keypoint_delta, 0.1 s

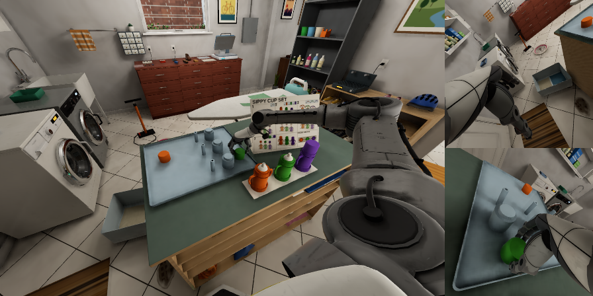R 94 537 604, 0 100 0, -99 0 10, 52, tips 13 15 134, 26 84 135, 6 83 135, -11 44 71. L -635 325 8, 0 100 0, 46 0 -89, 104, tips 9 10 133, 25 -112 135, 6 -113 135, -11 -113 131. Base. Head -27 40. Camera 576, 0 65 76, 100 0 0

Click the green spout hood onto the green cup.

R500499500481500502518500498t504543486i498478496m500481494r500500498 L500500500500500500500500500
